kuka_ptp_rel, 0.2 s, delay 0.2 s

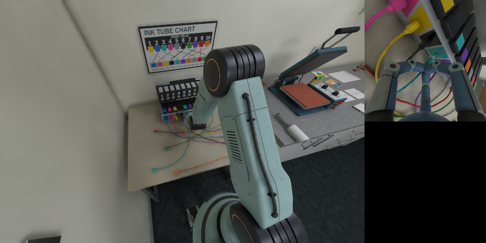R joints -4 39 123 11 -31 56, 563 17 894, 69 -4 -72, 30 -89 35, 1, tips 0 -9 133, 5 3 131, -8 6 134. Torso joints 310. Base. Head -14 52. Camera 43 191 1556, 60 -15 -78, -25 -97 0

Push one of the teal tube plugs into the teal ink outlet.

PTP_REL {A1 0.06, A2 0.25, A3 -0.96, A4 0.15, A5 0.70, A6 -0.24}
GRIP(0.0)
